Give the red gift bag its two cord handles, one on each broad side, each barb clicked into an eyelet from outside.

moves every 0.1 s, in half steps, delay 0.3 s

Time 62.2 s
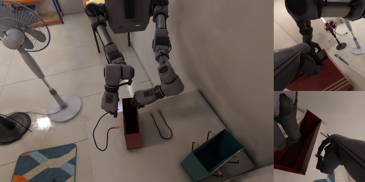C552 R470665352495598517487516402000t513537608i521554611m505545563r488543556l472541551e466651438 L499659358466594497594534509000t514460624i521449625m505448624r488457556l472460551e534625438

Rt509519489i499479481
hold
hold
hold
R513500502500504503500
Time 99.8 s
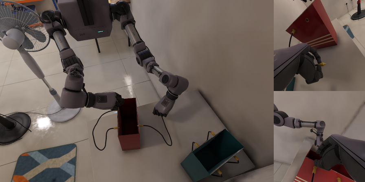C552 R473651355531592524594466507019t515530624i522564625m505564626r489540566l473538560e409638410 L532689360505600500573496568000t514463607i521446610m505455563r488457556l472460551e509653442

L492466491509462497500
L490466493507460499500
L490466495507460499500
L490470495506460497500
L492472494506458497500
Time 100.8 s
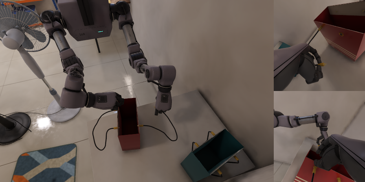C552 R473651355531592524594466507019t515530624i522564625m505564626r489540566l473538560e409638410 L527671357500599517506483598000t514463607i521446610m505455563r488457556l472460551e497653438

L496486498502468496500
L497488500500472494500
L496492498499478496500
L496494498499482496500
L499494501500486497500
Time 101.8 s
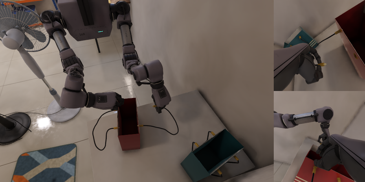C552 R473651355531592524594466507019t515530624i522564625m505564626r489540566l473538560e409638410 L525665357498599517459484590000t514463607i521446610m505455563r488457556l472460551e488653435

hold
R499512499 L482502498500496500500
R497522500 L463502496500492503500
R497528500 L451504494501492504500
R500526500 L451502494501494504500
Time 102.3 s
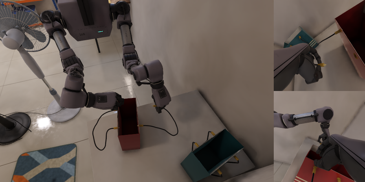C552 R473651355531592524594466507019t515530624i522564625m505564626r489540566l473538560e409638410 L524665357498599517458484589000t513463607i521447610m505455563r488457556l472460551e487653435

R500524500 L458500496500496503500
R500520500 L465500497
R500514500 L476502498
R500508500 L489500500
L496500498
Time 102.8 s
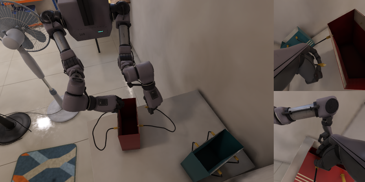C552 R473658355531592525594466507019t515530624i522564625m505564626r489540566l473538560e409641411 L511666356494598517454482587000t513463607i521447610m505455563r488457556l472460551e479653434

hold
L500500500
L500500500500498500500
hold
L500500500
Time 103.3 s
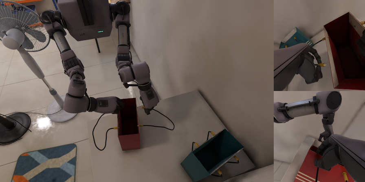C552 R473659355531592524594466507019t515530624i522564625m505564626r489540566l473538560e409642412 L510666355494598517454482587000t513463607i521447610m505455563r488457556l472460551e477653434

Rt500501500i500498500m500498500
Rt500504500i500495500m500495500 L492498500501494499500
Rm500494500 L480498499500488497500
Rt500504500i500495500m500494500 L477498499500490497500
Rt500504500i500495500m500494500 L483500499
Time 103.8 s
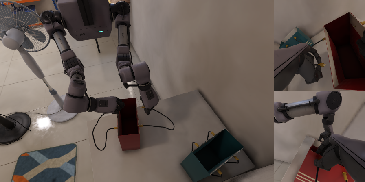C552 R473659355531592524594466507015t515531624i522562625m505562626r489540566l473538560e409642412 L509666355494598517452482586000t513463607i521447610m505455563r488457556l472460551e477653434

Ri500495500m500494500 L490500498
Rt500504501i499494500m500494500 L493500498
Rt500501500i500497500m500498499 L494500500
Rt501513495i500494497m500493495r500500499l500500499 L494500500
R499506501t503526488i499489494m500487492r500500497l500500497 L494502500
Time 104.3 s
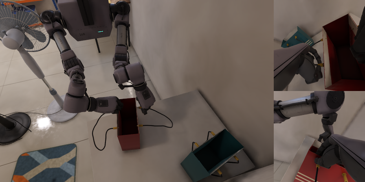C552 R473659355531592524594466507003t515536625i521553626m505554627r489540566l473538560e409642412 L505665355495598517448483583000t513463607i521447610m505455563r488457556l472460551e473653434

Rt505534482i499485492m500482489 L494500500
R500504500i499486493r500500497l500500497 L496500501
Ri499486493m500481489r500500497l500500498 L496500501
Rm500480489l500500498
Rr500500497l500500498
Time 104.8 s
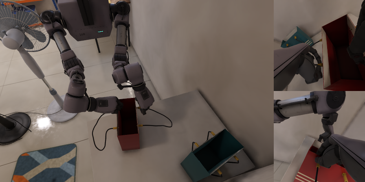C552 R473659355531592524594466507000t515539624i521551624m505555625r489540562l473538556e409642412 L504666355495598517448483583000t513463607i521447610m505455563r488457556l472460551e472653434

L497500500
Rr500501497l500501498
Lt505486493i499515489
L494500500t506482490i499519486
Rr500501498l500501498
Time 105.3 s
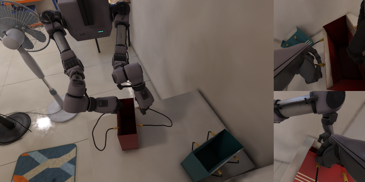C552 R473659355531592524594466507000t515539623i521551624m505555626r488541558l473538553e408642412 L504666355495598517448483583000t513463607i521447610m505455563r488457556l472460551e472653434

L494500500t507481489i499520485
L494500500
L494500500
L494500500
hold
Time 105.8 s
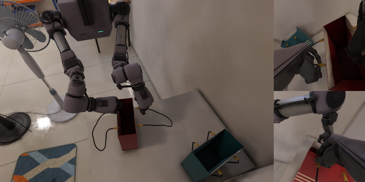C552 R473659355531592524594466507000t515539624i521551624m505554626r488542556l472539551e408642411 L503666355495598517448483583000t512462607i521447610m505455563r488457556l472460551e471653434

hold
L493498501500496500500
L491498503500490497500
L489498502500488497500
L487498501500490500500
